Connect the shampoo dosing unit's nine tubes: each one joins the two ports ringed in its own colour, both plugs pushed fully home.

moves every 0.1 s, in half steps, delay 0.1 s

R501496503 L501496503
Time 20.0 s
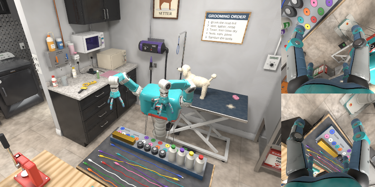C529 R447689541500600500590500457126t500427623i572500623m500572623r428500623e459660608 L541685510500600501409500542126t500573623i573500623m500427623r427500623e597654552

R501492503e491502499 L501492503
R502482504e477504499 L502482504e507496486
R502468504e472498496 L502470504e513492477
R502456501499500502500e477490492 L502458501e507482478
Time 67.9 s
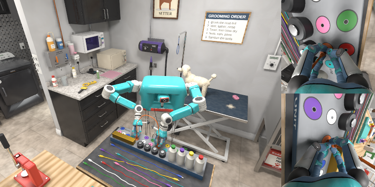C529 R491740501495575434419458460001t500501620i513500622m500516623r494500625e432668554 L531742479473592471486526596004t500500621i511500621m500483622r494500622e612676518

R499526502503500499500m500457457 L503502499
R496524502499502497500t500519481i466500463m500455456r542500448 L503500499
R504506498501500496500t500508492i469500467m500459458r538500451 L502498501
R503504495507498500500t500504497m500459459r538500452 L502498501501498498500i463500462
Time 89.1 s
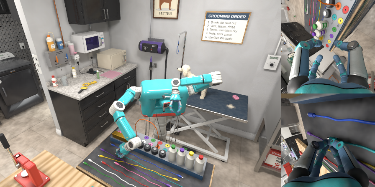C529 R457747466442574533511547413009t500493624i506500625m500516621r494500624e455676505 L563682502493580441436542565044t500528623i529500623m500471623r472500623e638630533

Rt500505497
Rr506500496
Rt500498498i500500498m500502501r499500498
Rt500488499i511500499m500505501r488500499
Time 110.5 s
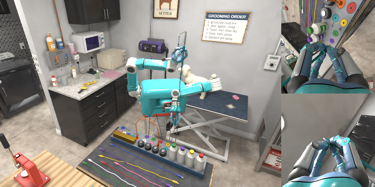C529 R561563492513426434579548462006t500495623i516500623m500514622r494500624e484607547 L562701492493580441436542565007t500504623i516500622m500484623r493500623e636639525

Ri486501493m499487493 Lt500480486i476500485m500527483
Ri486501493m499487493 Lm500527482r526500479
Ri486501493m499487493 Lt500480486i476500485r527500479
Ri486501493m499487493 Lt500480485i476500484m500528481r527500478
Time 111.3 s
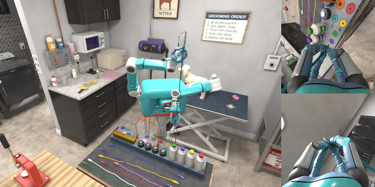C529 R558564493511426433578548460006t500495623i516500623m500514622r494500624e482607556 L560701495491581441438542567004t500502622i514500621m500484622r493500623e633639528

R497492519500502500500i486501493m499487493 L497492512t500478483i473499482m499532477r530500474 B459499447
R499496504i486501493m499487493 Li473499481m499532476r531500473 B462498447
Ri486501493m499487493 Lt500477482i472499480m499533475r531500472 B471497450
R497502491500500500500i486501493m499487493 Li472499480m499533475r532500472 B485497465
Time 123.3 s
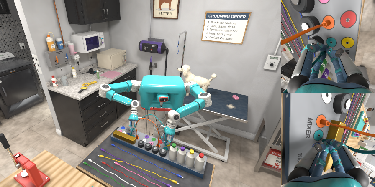C529 R481732508489571431423450461000t500498625i507500625m500505626r494500628e422670566 L546733474476592470485527595003t500501622i514500622m500485622r493500623e622669522

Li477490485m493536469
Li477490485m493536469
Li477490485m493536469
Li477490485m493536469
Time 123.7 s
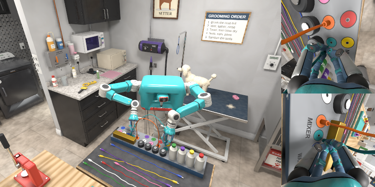C529 R481732508489571431423450461000t500498625i507500625m500505626r494500628e422670566 L546733474476592470485527595003t500501622i514500622m500485622r493500623e622669522

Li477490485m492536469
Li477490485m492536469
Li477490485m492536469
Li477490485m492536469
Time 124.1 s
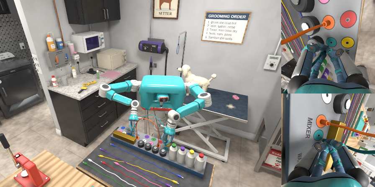C529 R481732508489571431423450461000t500498625i507500625m500505626r494500628e422670566 L546733474476592470485527595003t500501622i514500622m500485622r493500623e622669522

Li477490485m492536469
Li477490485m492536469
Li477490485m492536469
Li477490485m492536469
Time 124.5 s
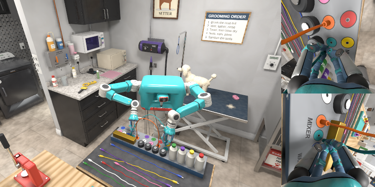C529 R481732508489571431423450461000t500498625i507500625m500505626r494500628e422670566 L546733474476592470485527595003t500501622i514500622m500485622r493500623e622669522

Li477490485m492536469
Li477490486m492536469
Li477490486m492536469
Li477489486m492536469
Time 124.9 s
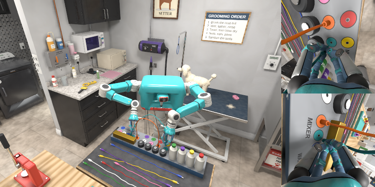C529 R481732508489571431423450461000t500498625i507500625m500505626r494500628e422670566 L546733474476592470485527595003t500501622i514500622m500485622r493500623e622669522

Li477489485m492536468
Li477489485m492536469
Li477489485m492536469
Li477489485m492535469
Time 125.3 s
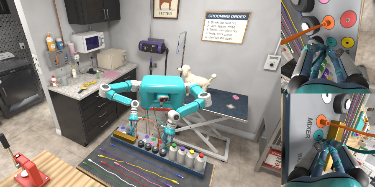C529 R481732508489571431423450461000t500498625i507500625m500505626r494500628e422670566 L546733474476592470485527595003t500501622i514500622m500485622r493500623e622669522

Li477489485m492535469
Li477489485m492535469
Rt500527478i464500466m500463465r544500463 L501492503498500499500i477489485m492535470
Rt500511489i480500482m500480482r527500481 L501482503496500495500i477489485m492535470
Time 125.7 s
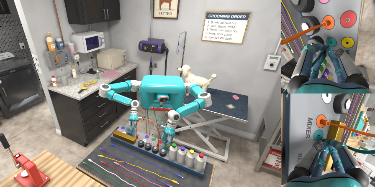C529 R481732508489571431423450461000t500498625i507500625m500505626r494500628e422670566 L546732474477592470486527595003t500501622i514500622m500485622r493500623e622668522

Rt500488498i507500495m500508495r503500493 L499468504492500490500i477489485m492535470
Rt500476499i521500498m500523498r478500496 L497454505488500485500i477489485m492535470
Rt500480500i521500500r475500498 L498444506485500478500i477489485m492535470
Rt500482501r479500499 L498436511482500473500i477489485m492535470
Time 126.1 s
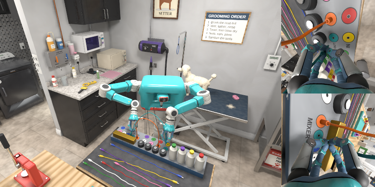C529 R481732508489571431423450461027t500479623i520500622m500520623r483500624e422670566 L546724475487592462489536592003t500501622i514500622m500485622r493500623e618661523

Rt500492500 L498428511478498471500i477489485m492535470
Rm500504500 L498420511477498470500i477489485m492535470
L497412512476500467500i477489485m492535470
L497400515474500466500i477489485m492535470
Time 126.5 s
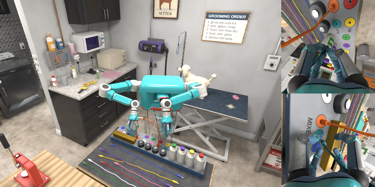C529 R481732508489571431423450461044t500471623i529500623m500528623r472500624e422670566 L546707476508584447500553585003t500501622i514500622m500485622r493500623e609649528

L499392516476498467500i477489485m492535470
L498382518476498467500i477489485m492535470
L498378518476500467500i477489485m492535470
L500376519474500466500i477489485m492535470
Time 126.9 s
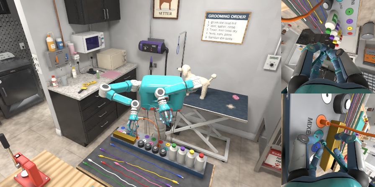C529 R481732508489571431423450461044t500471623i529500623m500529623r472500624e422670566 L546681479527568432515567573003t500501622i514500622m500485622r493500623e600636538

L500376519474498466500i477489485m492535470
L498374521476498467500i477489485m492535470
L498378521476500467500i477489485m492535470
L500376522474500466500i477489485m492535470
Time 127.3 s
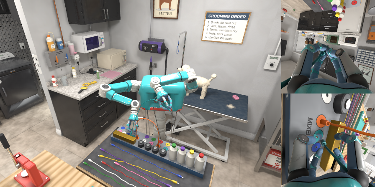C529 R481732508489571431423450461044t500471623i529500623m500529623r472500624e422670566 L546654482542545421532574560003t500501622i514500622m500485622r493500623e592627549

L500378522474498466500i477489485m491535470
L499378523476498467500i477489485m491535470
L500380522476500467500i469500475m500533475
L500382522474500466500
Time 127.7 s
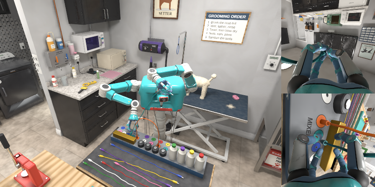C529 R481732508489571431423450461044t500471623i529500623m500529623r472500624e422670566 L546627486551518416551573546003t500501622i514500622m500485622r493500623e586621559

L502382523474500466500i469500476
L500382522476500467500
L502380523476498467500
L502382523474498466500
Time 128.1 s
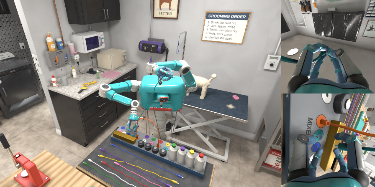C529 R481732508489571431423450461044t500471623i529500623m500529623r472500624e422670566 L546600490552489415568565533003t500501622i514500621m500484622r493500623e583618567

L501400520478500471500
L500446512488500485500
L499482504
L500498500
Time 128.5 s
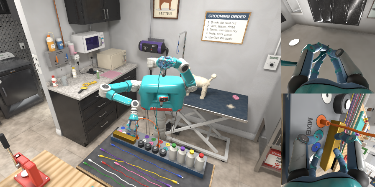C529 R481732508489571431423450461044t500471623i529500623m500529623r472500624e422670566 L546586493550473417577558527003t500501622i514500621m500484622r493500623e582617570

hold
hold
hold
hold
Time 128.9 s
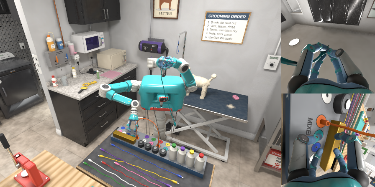C529 R481732508489571431423450461044t500471623i529500623m500529623r472500624e422670566 L546586493550473417577558527003t500501622i514500621m500484622r493500623e583616570

hold
hold
hold
hold
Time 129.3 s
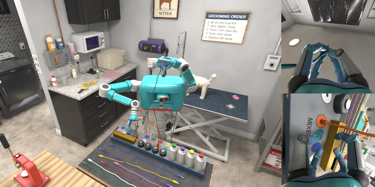C529 R481732508489571431423450461044t500471623i529500623m500529623r472500624e422670567 L546587493550473417576558527003t500501622i514500621m500484622r493500623e583616570

hold
L501488503498500496500
R502496504 L502480504494500494500
R511488509503500499500 L504470508493500493500
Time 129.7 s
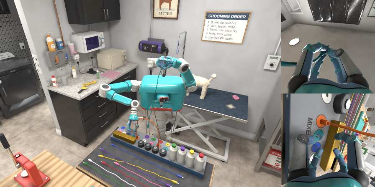C529 R481732508489571431423450461044t500471623i529500623m500529623r472500624e422670566 L547585493549471418578557526003t500501622i514500621m500484622r493500623e583616570

R523476515 L508462510492500490500
R541462522507500497500 L510454514492500487500
R552448527511500498500 L510448514490500486500
R559434527514500497500 L510444514487500484500t500482486i476500484m500527482r527500478
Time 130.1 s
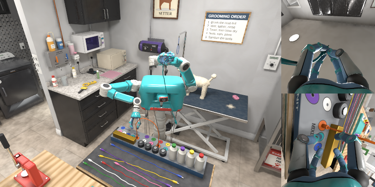C529 R489724512490575435422454458044t500471623i529500623m500529623r472500624e426666563 L548575495546461420583551522003t500501622i514500621m500484622r493500623e585614572

R564426523515498495500e541444477 L506442513486500481500t500483488i478500486m500525484r525500481
R564424516515498495500 L501440513486500481500
R562422512515498495500 L500436512486500481500
R559420508516498494500 L501436510484500480500m500526484r526500480
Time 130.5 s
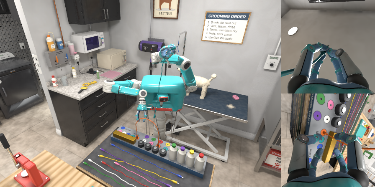C529 R503708516494582444421462452044t500471623i529500623m500529623r472500624e436654558 L549562497539447425589541517004t500501622i514500621m500484622r493500623e586613574

R560418504514496493500 L501436513484500480500t500482487i477500485m500527483
R559418501511492495500 L505440515486500481500t500480484i474500482m500530480r529500476
R559418501505488496500 L503448517486500481500t500478482i471500479m500533476r532500472
R558418500498486499500 L500456512484500480500t500477480i470500477m500534474r533500470
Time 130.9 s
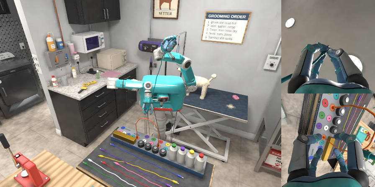C529 R517690517501587450422469445044t500471623i529500623m500529623r472500624e445646555 L549549500530433432595529513004t500501622i513500621m500484622r493500623e588611575

R557418497493486500500e546458499 L494464506484500480500
R555420496491488503500 L493470503488500482500t500477481
R553422496489488505500 L493474503488498485500
R547430498491490503500 L497480505490500486500
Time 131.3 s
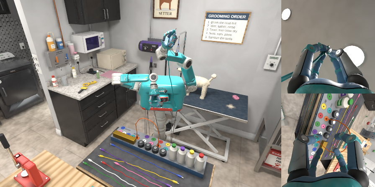C529 R529673515504584446429464439044t500471623i529500623m500529623r472500624e456637555 L547543501521423439598517512003t500500621i513500621m500484622r493500623e589611574

R542440499491490503500 L495490504493500488500
R536450500492492504500 L498494503494500491500
R529458503493494503500 L498496503494500494500
R522468503 L499496504
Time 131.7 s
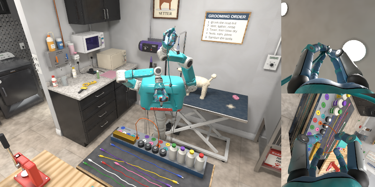C529 R537662515505581441434459437044t500471623i529500623m500529623r472500624e464632556 L547541501515419443599511511003t500500622i513500621m500484622r493500623e591610575

R513478502497498501500 L499496504498500499500
R508488503
hold
hold
